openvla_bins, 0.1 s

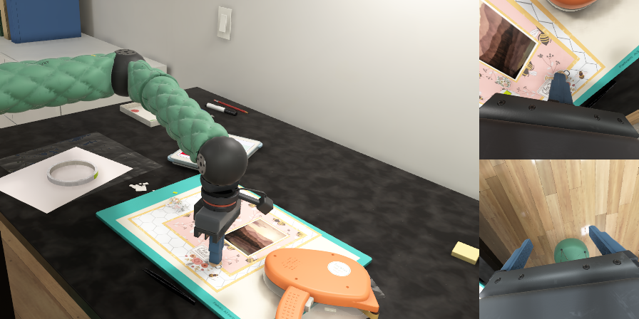R -341 307 294, -8 90 44, -70 26 -66, 110. L -47 189 934, -8 90 44, -38 38 -84, 0. Camera 603, 8 -90 -44

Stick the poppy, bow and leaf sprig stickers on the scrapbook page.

128 128 128 128 128 128 255 127 124 129 128 128 127 1
